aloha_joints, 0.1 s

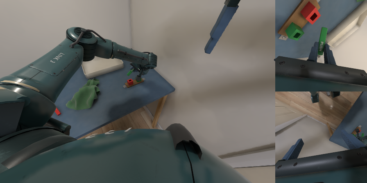R joints 140 32 -99 103 -45 98 -109, 337 -103 440, 0 0 -100, 0 100 0, 110. L joints 91 19 -118 73 56 -86 60, 612 244 111, 38 63 -67, -8 75 66, 17. Torso joints 409. Base. Head 20 50. Camera 102 26 532, 60 22 -77, 34 -94 0
[1.590, 0.332, -2.061, 1.279, 0.972, -1.504, 1.048, 0.16, 2.438, 0.564, -1.723, 1.805, -0.787, 1.716, -1.898, 1.00, 0.409, 0.000, 0.000, 0.000, 0.350, 0.872]

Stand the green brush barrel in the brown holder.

[1.546, 0.308, -2.014, 1.294, 0.863, -1.551, 1.429, 0.10, 2.438, 0.564, -1.723, 1.806, -0.787, 1.716, -1.898, 1.00, 0.409, 0.000, 0.000, 0.000, 0.348, 0.871]
